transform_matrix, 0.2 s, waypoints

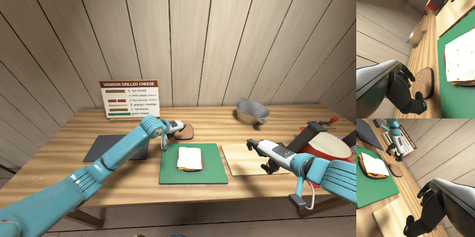R 413 -241 152, 32 0 -95, 82 50 28, 34, tips 15 13 110, 15 81 111, 6 44 74. L 560 80 73, 33 7 -94, -68 70 -19, 19, tips 17 -23 106, 17 -71 108, 6 -43 74. Base. Camera 138 12 553, 75 10 -66, 14 -99 0
right matrix: -0.471 0.820 0.324 0.413 0.866 0.499 -0.003 -0.241 -0.164 0.279 -0.946 0.152; gripper: 0.034; thumb: 0.015 0.013 0.110; index: 0.015 0.081 0.111; middle: 0.006 0.044 0.074
left matrix: -0.651 -0.683 0.330 0.560 -0.706 0.705 0.066 0.080 -0.278 -0.190 -0.942 0.073; gripper: 0.019; thumb: 0.017 -0.023 0.106; index: 0.017 -0.071 0.108; middle: 0.006 -0.043 0.074
base: 0.000 0.000 0.000

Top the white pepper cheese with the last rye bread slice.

right matrix: -0.472 0.820 0.324 0.413 0.866 0.499 -0.002 -0.241 -0.164 0.280 -0.946 0.152; thumb: 0.015 0.014 0.109
left matrix: -0.538 -0.779 0.323 0.583 -0.792 0.598 0.124 0.087 -0.289 -0.189 -0.938 0.064; middle: 0.006 -0.044 0.074
